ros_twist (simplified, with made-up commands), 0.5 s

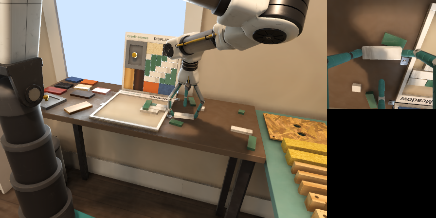R 455 -351 45, 16 4 -99, 28 96 8, 88, tips 0 -52 200, 45 28 199, -40 23 200. Base. Camera -345 -524 477, 84 28 -47, 34 -94 5

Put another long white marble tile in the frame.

twist: {linear: {x: -0.018, y: 0.215, z: 0.000}, angular: {x: -0.01, y: 0.00, z: -0.14}}
gripper: {position: 0.074}
thumb: {thumb_x: 0.000, thumb_y: 0.000, thumb_z: 0.000}
index: {index_x: 0.001, index_y: -0.003, index_z: 0.000}
middle: {middle_x: 0.000, middle_y: 0.000, middle_z: 0.000}
cmd_vel: {linear: {x: 0.000, y: 0.000}, angular: {z: 0.000}}
